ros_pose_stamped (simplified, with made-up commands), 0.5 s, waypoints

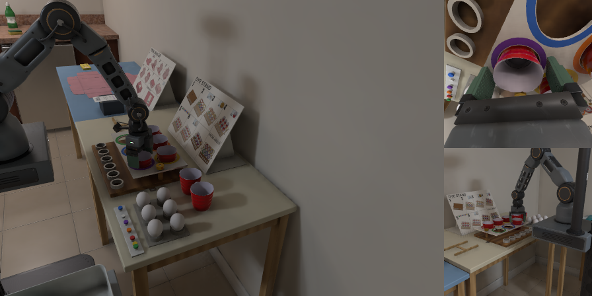R 466 -50 85, 0 0 -100, 71 71 0, 91. Base. Camera 220 -1051 705, 44 75 -49, 88 -48 6
pose: {position: {x: 0.4661, y: -0.0502, z: 0.0852}, orientation: {x: 0.383, y: 0.924, z: -0.001, w: 0.001}}
gripper: {position: 0.0910}
base: {forward: 0.0000, left: 0.0000, turn_left: 0.000}

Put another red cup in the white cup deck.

pose: {position: {x: 0.4759, y: -0.0612, z: 0.1195}, orientation: {x: 0.395, y: 0.919, z: -0.001, w: 0.001}}
gripper: {position: 0.0940}
base: {forward: -0.0001, left: 0.0000, turn_left: 0.000}
